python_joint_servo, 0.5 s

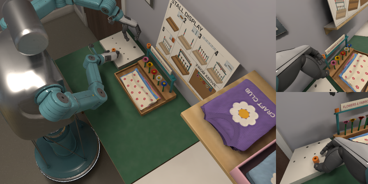R joints 46 -10 -83 63 154 61 -28, 522 170 57, 47 66 -59, 82 -58 0, 23, tips 15 20 124, 16 73 126, 6 43 74. L joints 90 31 -82 87 75 -53 44, 587 48 259, -12 -32 -94, -94 35 0, 30, tips 15 -24 124, 21 -69 125, 4 -69 125. Torso joints 314. Base. Camera 61 -820 1399, 28 42 -86, 85 -53 2
right.servo_j([0.797, -0.171, -1.448, 1.099, 2.695, 1.069, -0.491])
right.gripper.move(0.023)
right.move_thumb(0.015, 0.020, 0.124)
right.move_index(0.016, 0.073, 0.126)
right.move_middle(0.006, 0.043, 0.074)
left.servo_j([1.563, 0.541, -1.433, 1.514, 1.307, -0.925, 0.768])
left.gripper.move(0.030)
left.move_thumb(0.015, -0.024, 0.124)
left.move_index(0.021, -0.069, 0.125)
left.move_middle(0.004, -0.069, 0.125)
torso.move(0.314)
base.move(0.000, 0.000, 0.000)

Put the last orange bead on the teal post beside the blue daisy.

right.servo_j([0.806, -0.276, -1.446, 0.877, 2.660, 0.966, -0.428])
right.move_index(0.015, 0.073, 0.126)
left.move_thumb(0.015, -0.025, 0.124)
left.move_index(0.021, -0.068, 0.125)
left.move_middle(0.004, -0.070, 0.125)
